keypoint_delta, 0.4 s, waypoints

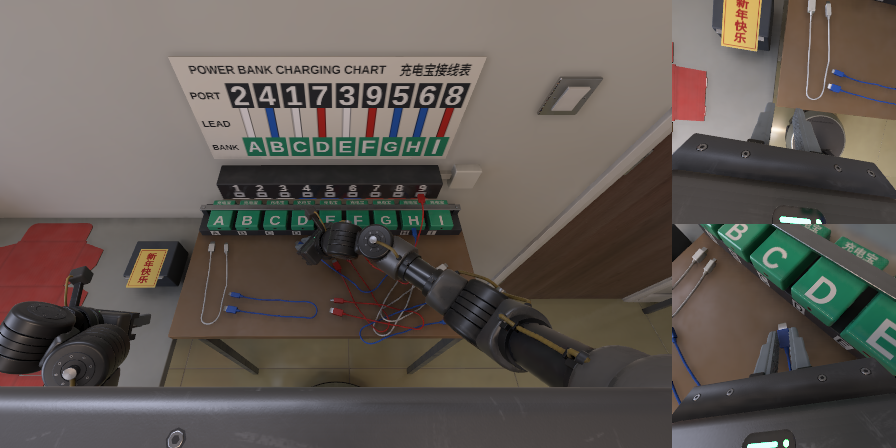R -93 735 425, -54 75 39, 58 0 81, 16. L -408 619 184, 3 92 39, 100 0 -9, 27. Base. Head 0 56. Camera 771, 0 83 56, 100 0 0

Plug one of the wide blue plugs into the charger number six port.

R548407482561500569555500529 L500500500 B500500500
